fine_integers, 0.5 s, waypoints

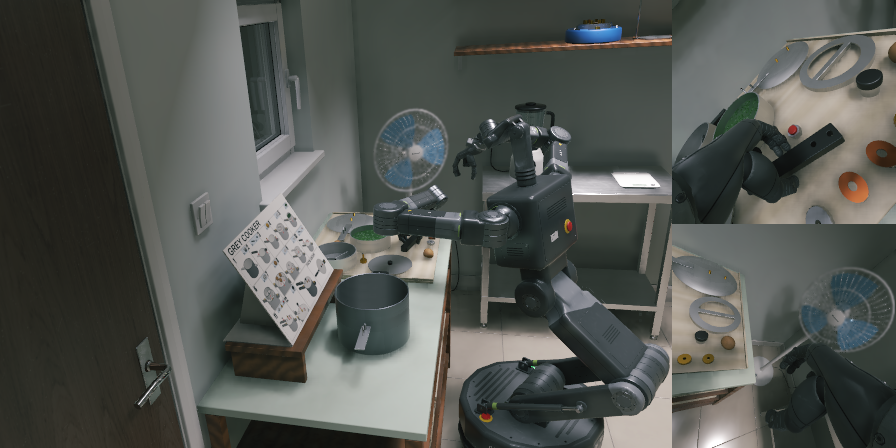R 459 -262 204, 0 0 -100, 99 -12 0, 63, tips 15 7 124, 24 86 125, 7 86 125, -10 41 65, -21 39 59. L 488 77 25, 0 0 -100, -97 -26 0, 37, tips 15 -21 125, 24 -73 125, 6 -73 125, -10 -40 66, -22 -39 60. Base. Camera -696 1638 911, 66 -65 -38, -72 -69 -7
45926,-26195,20439,23535,20807,-46,6331,1465,749,12405,2356,8571,12530,651,8588,12522,-966,4068,6545,-2112,3890,5934,48830,7713,2522,-24878,19135,19,3737,1518,-2060,12455,2354,-7313,12519,602,-7282,12526,-1015,-3999,6622,-2171,-3904,5971,0,0,0

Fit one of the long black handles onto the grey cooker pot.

45920,-26188,20442,23530,20802,-62,6324,1473,771,12403,2351,8584,12527,646,8626,12521,-969,4069,6531,-2089,3892,5936,48829,7695,2560,-24907,19106,3,1069,1527,-2976,12367,2369,-6424,12498,602,-6322,12500,-1019,-4002,6541,-2146,-3905,5982,-4,11,1
